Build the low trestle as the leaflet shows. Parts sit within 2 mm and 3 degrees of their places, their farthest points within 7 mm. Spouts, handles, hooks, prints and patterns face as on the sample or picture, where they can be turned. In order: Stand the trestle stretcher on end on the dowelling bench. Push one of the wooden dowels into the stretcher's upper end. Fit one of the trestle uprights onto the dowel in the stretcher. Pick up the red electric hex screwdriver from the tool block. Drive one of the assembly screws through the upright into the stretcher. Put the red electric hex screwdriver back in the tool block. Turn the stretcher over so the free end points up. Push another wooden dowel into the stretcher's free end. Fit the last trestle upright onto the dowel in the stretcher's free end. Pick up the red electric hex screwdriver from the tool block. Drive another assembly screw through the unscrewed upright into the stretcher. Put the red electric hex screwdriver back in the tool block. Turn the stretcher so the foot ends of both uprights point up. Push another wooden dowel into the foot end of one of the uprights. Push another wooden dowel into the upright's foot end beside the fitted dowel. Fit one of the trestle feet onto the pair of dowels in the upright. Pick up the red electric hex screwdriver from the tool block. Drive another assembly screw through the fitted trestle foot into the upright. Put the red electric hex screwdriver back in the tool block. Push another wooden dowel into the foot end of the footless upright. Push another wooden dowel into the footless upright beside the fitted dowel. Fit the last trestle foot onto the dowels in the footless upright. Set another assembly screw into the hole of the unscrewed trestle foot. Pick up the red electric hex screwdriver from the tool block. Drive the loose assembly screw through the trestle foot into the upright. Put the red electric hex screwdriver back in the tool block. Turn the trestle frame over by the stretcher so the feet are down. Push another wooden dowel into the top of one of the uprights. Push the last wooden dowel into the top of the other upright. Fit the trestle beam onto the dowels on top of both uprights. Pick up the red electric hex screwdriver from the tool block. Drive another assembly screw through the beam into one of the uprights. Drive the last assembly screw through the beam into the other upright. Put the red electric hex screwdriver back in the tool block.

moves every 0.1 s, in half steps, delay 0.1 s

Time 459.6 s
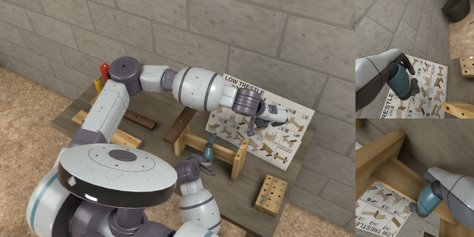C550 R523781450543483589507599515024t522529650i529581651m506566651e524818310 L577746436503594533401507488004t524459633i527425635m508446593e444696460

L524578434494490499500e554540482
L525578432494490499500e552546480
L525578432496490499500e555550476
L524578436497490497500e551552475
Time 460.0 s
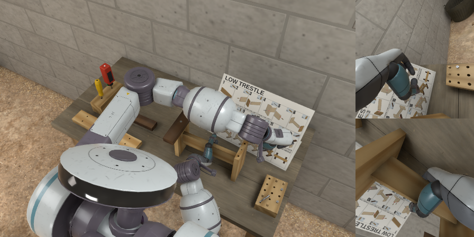C550 R523781450543483589507599515024t522529650i529581651m506566651e524818310 L582763422501596530402508480004t524459633i527425635m508446593e456705455

L518582443496492499500e543558475
L515576456496494499500e534552477
L508564477498496500500e518542486
L502546492e506530493
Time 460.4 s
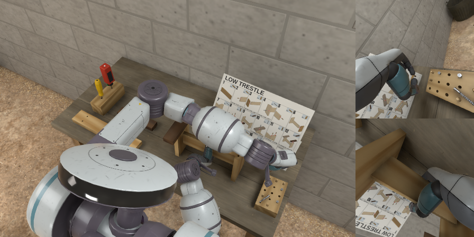C550 R523781450543483589507599515024t522529650i529581651m506566651e524818310 L586780410500596527404507474004t524459633i527425635m508446593e463717451

L500522500e500512498
hold
L500500500
hold
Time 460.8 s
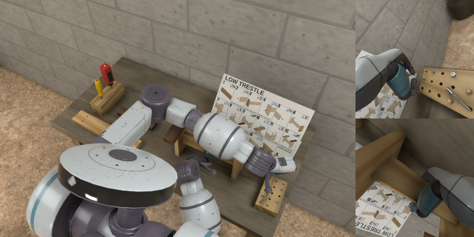C550 R523781450543483589507599515024t522529650i529581651m506566651e524818310 L586785410500596527404508474004t524459633i527425635m508446593e464718450

hold
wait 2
Ri501486497 L498514491
L498528483
L499536485
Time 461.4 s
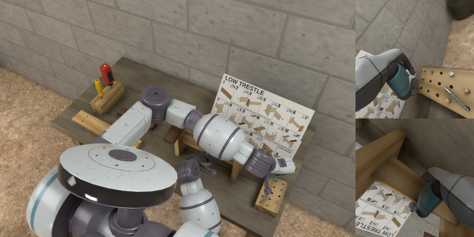C550 R523781450543483589506599515024t522529650i531581651m506566651e524818310 L585789408500596527404508474004t524459633i527425635m508446593e464720450

L500534492
L499526498e503512497
L500518500e500508498
L500510500e500504500
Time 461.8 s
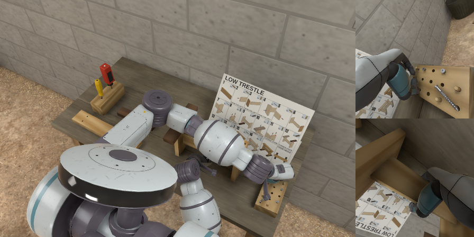C550 R523781450544483589506599515024t522529650i531581651m506566651e524818310 L586794407500596527404508474003t524459633i527425635m508446593e464724449

hold
Lt500500501
Li500500501
L500504500
hold
Lt501500501
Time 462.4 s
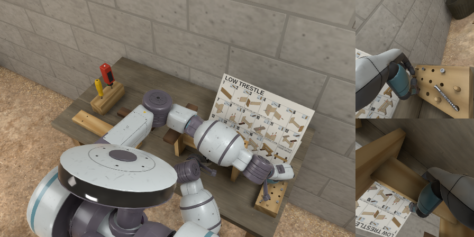C550 R523781450543483589506599515024t522529650i531581651m506566651e524819310 L585793407500596527404508474003t524459633i527425635m508446593e465724449

L500502500
L500500498t501499501i500501501
Lt500495500i500505500
hold
Lt500501500i500502500
Lt500500499i500501499m500500499
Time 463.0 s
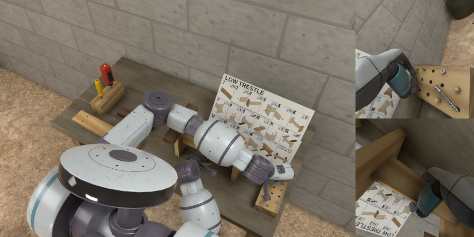C550 R523781450544483589506599515024t522529650i531581651m506566651e524819310 L586793407500596527404508474000t524455633i527428636m508446593e465724449

Lt501498498i501503498m500500496
Lt501495497i501504497
Lt501496499i501504499m500500496
Lt500499500i500501500m500500496
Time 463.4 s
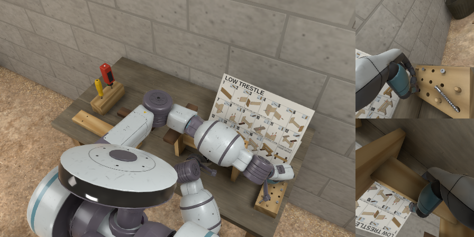C550 R523781450543483589506599515024t522529650i531581651m506566651e524819310 L586794407500596527404508474000t525454632i528430634m508446589e465724449

Lm500500496
Lm500500496
hold
hold
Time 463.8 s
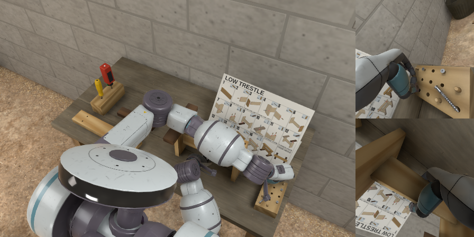C550 R523781450543483589506599515024t522529650i531581651m506566651e524819310 L586793407500596527404508474000t524455632i527430635m508446584e465724449

L500488500
L500476500t500499500i500501500
L500470500m500500501
L500474500
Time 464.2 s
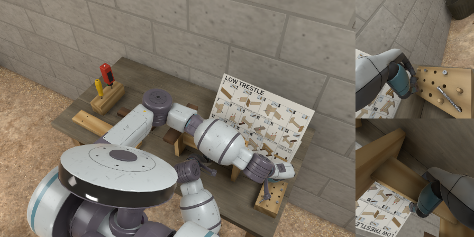C550 R523781450543483589506599515024t522529650i531581651m506566651e524819310 L586789407500596527404508474000t524455633i527430635m508446584e465722449

L500484500
Lm500500501
hold
hold
L498480501e500484502
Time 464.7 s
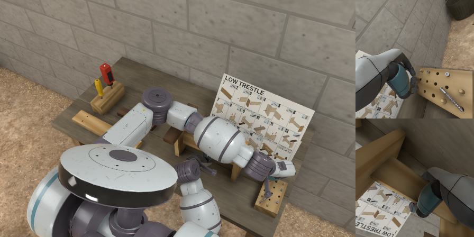C550 R523781450543483589506599515024t522529650i531581651m506566651e524819310 L586787407500596527404508474000t524455633i527430635m508446585e465721449

L492458506e492468508
L476438523500502500500e470458522
L458430537500504500500e447454533
L445424549500506500500e431450537
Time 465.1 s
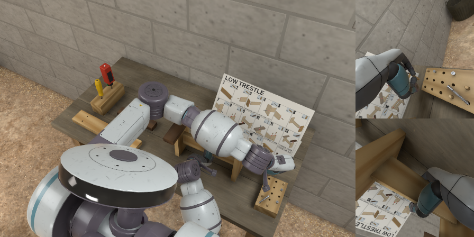C550 R523781450544483589506599515024t522529650i531581651m506566651e524818310 L581775412501596527403508475000t524455633i527430635m508446585e458713454

L442424552500506500500e426450536
L442424552500506500500t500498499i500502499e420454532
L443422550500506502500m500500499e419454528
L442424552498506501500t500497499i500503499m500500498e418454524
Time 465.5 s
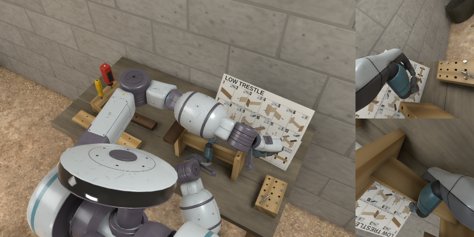C550 R523781450543483589506599515024t522529650i531581651m506566651e524818310 L568758423503596528402509480000t524455633i527430635m508446585e441702461

L440434553498506501500m500499497e419460520
L435454558500506500500e411474518
L435478558500504500500t501497499m500499498e410492515
L455506543500502502500e438506510
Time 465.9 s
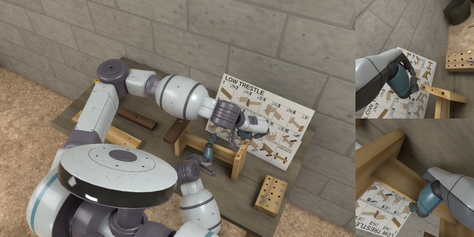C550 R523781450543483589506599515024t522529650i531581651m506566651e524818310 L554748435504596527402509484000t524454633i527430635m509445582e422697465

L479524520500502502500t501498499e472512504
L495522505t501497499
Lt500498499i500502499m500501501
Lt500499500m500501502
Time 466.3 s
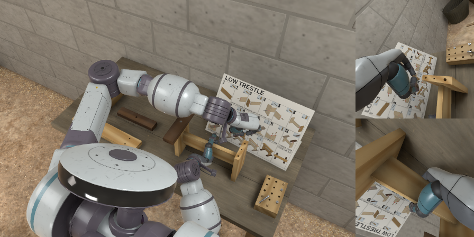C550 R523781450543483589506599515024t522529650i531581651m506566651e524818310 L551752437504596527401508485000t524454633i527430635m509445582e418699465

Lm500501503
Lt500498499
Lt501495498i501504498m500500499
Lm500499497
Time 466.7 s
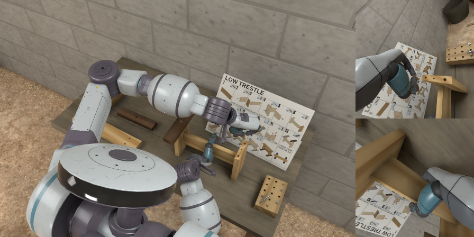C550 R523781450543483589506599515024t522529650i531581651m506566651e524818310 L551752437504596527401508485000t524454633i527430635m509446584e418698465

Rt504544485i499486497m500490495 Lm500500497
Lm500499497
hold
Rm501492497 Lm500499498
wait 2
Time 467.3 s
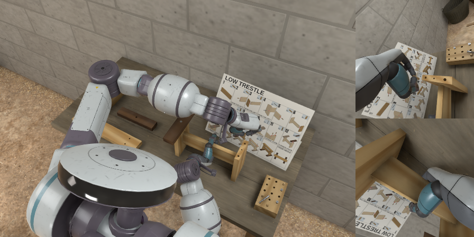C550 R523781450543483589507599515024t522529650i530581651m506565650e524818310 L551752437504596527401508485000t524454633i528430635m509444579e418698465

L502506490499500498500
L503512480499500496500
L503518480499500496500
L503520486
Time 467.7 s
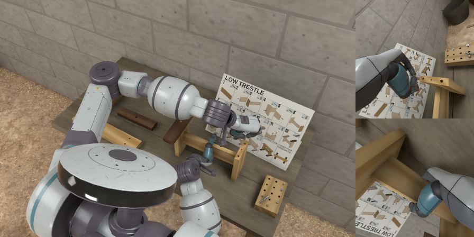C550 R523781450543483589507599515024t522529650i530581651m506565650e524818310 L552754434506596526402510485000t524454633i528430635m509444579e419701465

L503516495499500498500
L502512500
hold
hold
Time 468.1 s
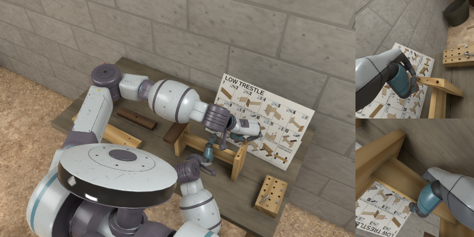C550 R523781450543483589507599515024t522529650i530581651m506565650e524818310 L553757434507596526402511485000t524454633i528430635m509444579e419703465

hold
L500504500
L500506500
hold
hold
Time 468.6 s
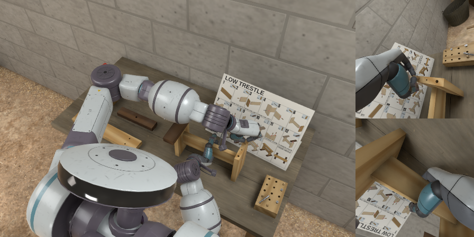C550 R523781450543483589507599515024t522529650i530581651m506565650e524818310 L553757434507596526402511485000t524454633i528431635m509444579e419704465

L500500500t501495498i501505498
Rm500493498 Li501504498
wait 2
L500504500
L500506500
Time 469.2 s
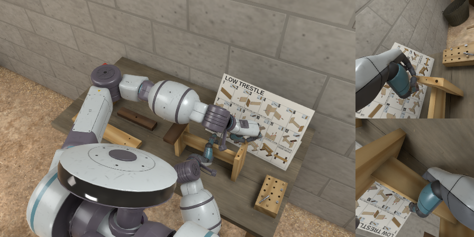C550 R523781450543483589507599515024t522529650i530581651m506566651e524818310 L552758434507596526402511485000t524454633i528431635m509444579e419704465

hold
Li500505498
Lt501493497i500506498
Lt502492496i501507497
Lt502491496i502508496
Lt502490495
Li502509495
L500504500
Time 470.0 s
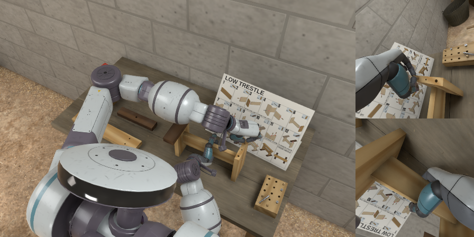C550 R523781450543483589507599515024t522529650i530581651m506566651e524818310 L552758434507596526402511485000t524453632i529431635m509444579e419704465

L500506500
hold
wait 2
L502500500t501495498i500505498
L502496500t500500501i500501500
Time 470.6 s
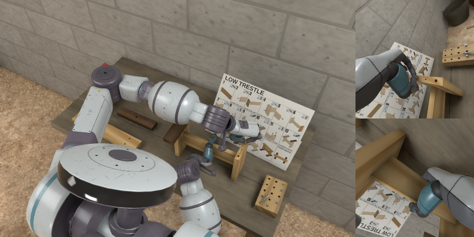C550 R523781450543483589507599515024t522529650i530581651m506566651e524818310 L552758434507596526402511485000t524454632i529431635m509444579e419705465

Lt500501500i500499500
L500498500
Lt500500499i500499499
L500496500t500501499i500499499
L500484500t500505499i500494500m500500501e504482499
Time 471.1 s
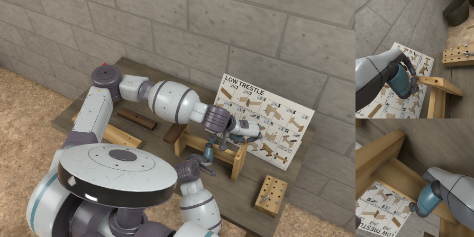C550 R523781450543483589507599515024t522529650i530581651m506566651e524818310 L553758434507596526402511485000t524456633i529430634m509444579e419704465

L500474500t500507500i499493501m500501506
L504478501493500502500t500504501i498494501m500502509
L508490502489500504500m500502509
L510498502486500505500m500500507
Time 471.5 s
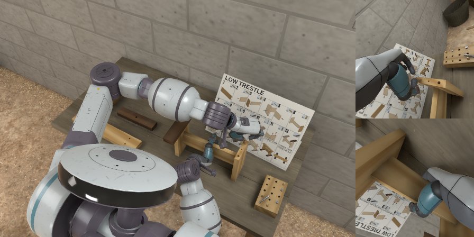C550 R523781450543483589507599515024t522529650i530581651m506566651e524819310 L553753434506597523402510485006t524461633i527423635m509446586e419701465

L508502502485500505500m500499505
L508500502485498505500
L508500502485498503500
L510500502487500503500m500500501
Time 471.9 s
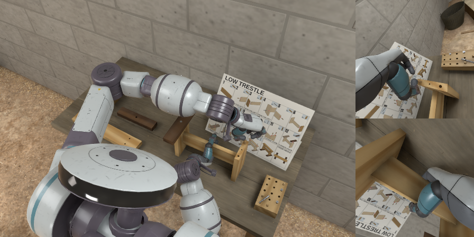C550 R523781450543483589507599515024t522529650i530581651m506566651e524819310 L555754433503599512402505483007t524461633i527422635m509445592e421702465

L510502502487500503500
L508504502487500503500
L506506501487500503500
L504510501e504502499
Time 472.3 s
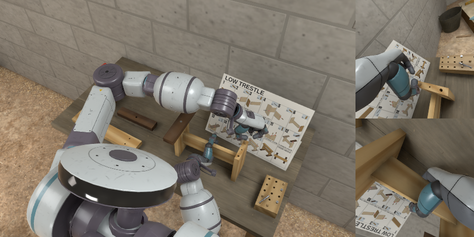C550 R523781450543483589507599515024t522529650i530581651m506566651e524819310 L557754433500600502401500483007t524461633i527422635m509445593e422704465

L502516500
L500516500
L500522500
L500524500
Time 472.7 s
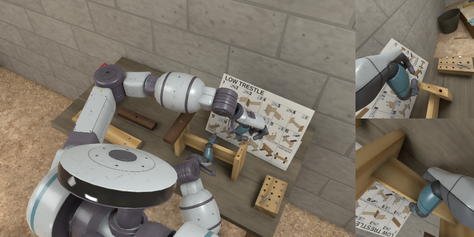C550 R523781450543483589507599515024t522529650i530581651m506566651e524818310 L557756433500600500401500483006t524461632i527422635m509445593e422705465

L500526500t500501501
L500528500
L502532500t501501502
Rt502544485 L501534502t501501503
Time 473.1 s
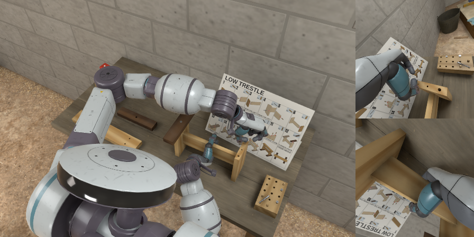C550 R523781450543483589507599515024t522529650i530581651m506566651e524818309 L557759433500600500401500483006t523461631i527422635m509445593e422706465

L501536502t501501504
Lt501502505
Lt501502506
Lt502502507
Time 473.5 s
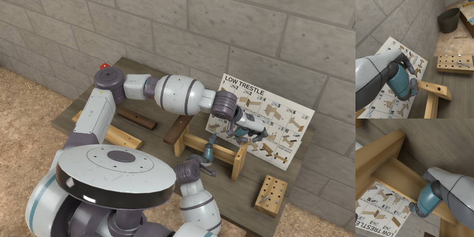C550 R523781450543483589507599516024t522529650i530581651m506566651e525818309 L557759433500600500401500483006t523460630i527422635m509445593e422706465

Lt502503507
Lt502503507
Lt502504508
L501534502
L501518502t502504508
L504500501t501504505i500501500e500492500
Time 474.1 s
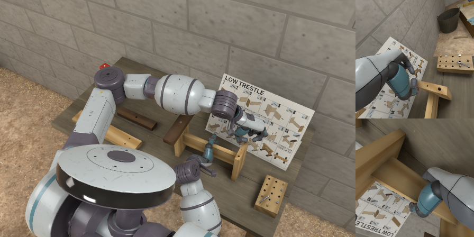C550 R523781450543483589507599516024t522529650i530581651m506566651e525818309 L557759433499600500401499483005t524460632i527422635m509445593e422706465

L507476498t500500501i500503500
L513460489503504497500t500498498m500500499
L536484472509512496500t500494496i500504499m500500496
L558524454514520495500t500498499i499500500m500500501e562508488
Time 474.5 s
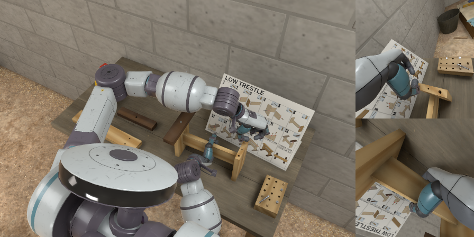C550 R523781450543483589507599515024t521529650i530581651m506566651e524818310 L559753432500600501401501485004t524460634i527425635m509445592e426703464

L571550445515522495500i500499500m500500502e574518485
L573552445514522493500m500500502e575524481
L571552445514524493500e573528478
L569550445514524493500e572526476
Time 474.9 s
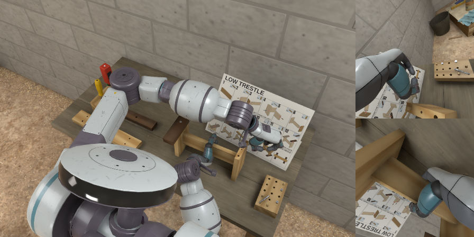C550 R523781450544484589506599515024t521529650i530581651m506566651e524818310 L575763421505599511400505502003t525458633i527424635m509446593e443707460

L569552443514522493500e573528472
L568552446514522493500e567528471
L558558454514520495500
L543564465510514494500
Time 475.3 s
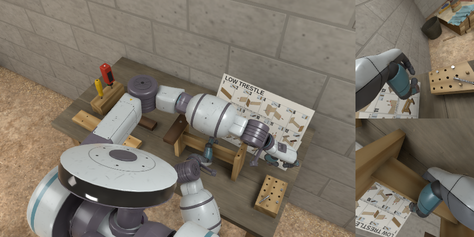C550 R523781450543483589506599515024t521529650i530581651m506566651e524818310 L590774409511597520402507520003t525458633i527424635m509445593e458713454

L523556483505508495500
L505542495
L498522501
L498508500
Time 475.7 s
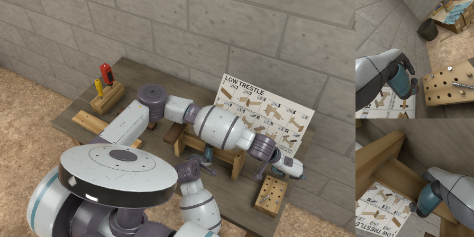C550 R523781450543483589506599515024t521529650i530581651m506566651e524818310 L594785406514596523404508525003t525458633i527424635m509445593e460720452

hold
hold
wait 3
L498514491e502502499
L494528484
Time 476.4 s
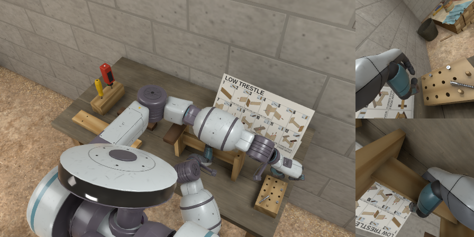C550 R523781450543483589506599515024t521529650i530581651m506566651e524818310 L594786405514596523404508525003t525458633i527424635m509445593e460720452

L495534486
L498534493
L499526498
L499520498
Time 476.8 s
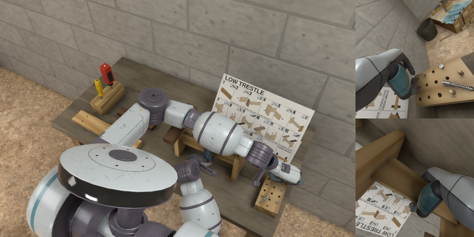C550 R523781450543483589506599515024t521529650i530581651m506566651e524818310 L593792403514596523404508525003t525458633i527424635m509445593e460725451

hold
Lt500501500
hold
hold
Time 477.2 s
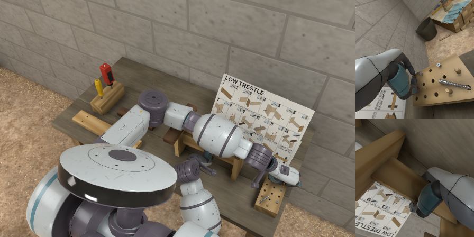C550 R523781450543483589506599515024t521529650i530581651m506566651e524818310 L593794403514596523404508525003t524458632i527425635m509445593e460725451

L500502500t500501501i500500501
L498500500t500500501i500501501
Lt500496501i500504501
Li500505500
Lt500496500i500505500
Lt500496500i501505500
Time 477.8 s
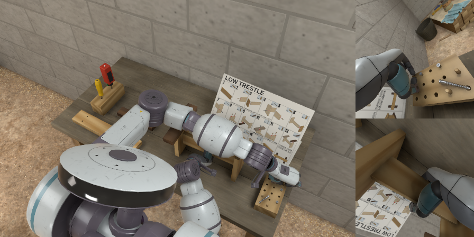C550 R523781450543483589506599515024t521529650i530581651m506566651e524818310 L593793403514596523404508525000t524455633i527428635m509446593e460725451

Lt500501500i500501500
Lt501499498i501502498m500500499
Rt504544485 Lt501497497i501504497m500501496
Lt501495498
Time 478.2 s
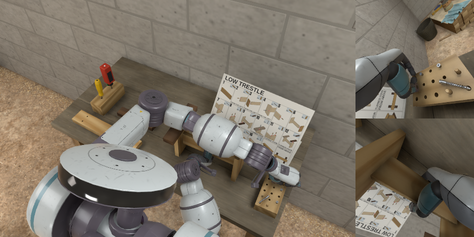C550 R523781450543483589506599515024t521529650i530581651m506566651e524818310 L593793403514596523404508525000t524455633i528430635m509446592e460725451

Lt500497499i500502499m500500496
Lt500499500i500501500m500500496
Lm500500496
Lm500500496
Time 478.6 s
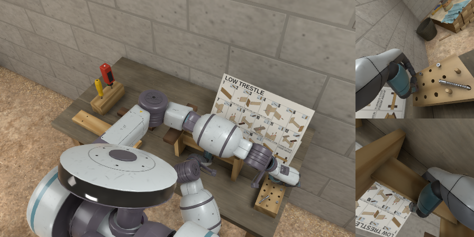C550 R523781450543483589506599515024t521529650i530581651m506566651e524818310 L593794403514596523404508525000t524454633i527430635m509446587e460725451

L500498500m500499498
L500488500i500501500
L500476500m500500501
L500472500
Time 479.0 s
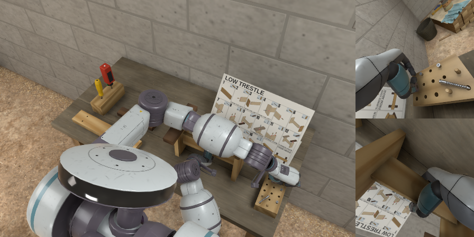C550 R523781450543483589506599515024t521529650i530581651m506566651e524818310 L593792403514596523404508525000t524454633i527430635m509445584e460724451

L500476500e503478503
L500486500
hold
hold
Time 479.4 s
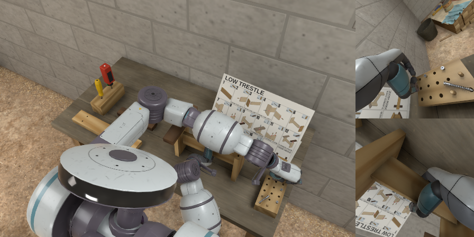C550 R523781450543483589506599515024t521529650i530581651m506566651e524819310 L593788403514596523404508525000t524454633i527430635m509446585e460721452

L500478502
L493454502500504500500
L477432509500512500500
L459420517500520502500e454436528
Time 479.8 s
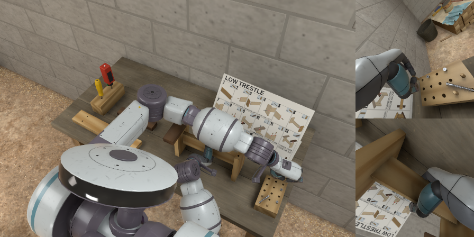C550 R523781450543483589506599515024t521529650i530581651m506566651e524819310 L591779404515596523405508529000t524454633i527430635m509446585e458716454

L443414523500524502500e437430532
L434416527500526500500e427438532
L422428533498528500500e414452531
L413442537498528501500t500498499i500502499e402466530
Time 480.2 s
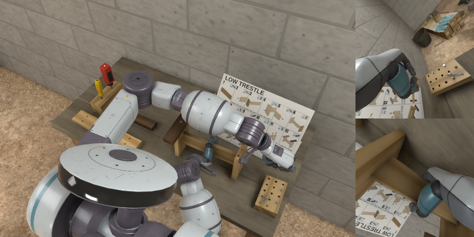C550 R523781450543483589506599515024t521529650i530581651m506566651e524819310 L579763408519596521411508545000t524454633i527430635m509446585e442703461

L408452540498528501500i500503499m500500499e399478525
L406456539500528502500t501497499m500499498
L409460538500526502500m500499497
L416466533499524504500
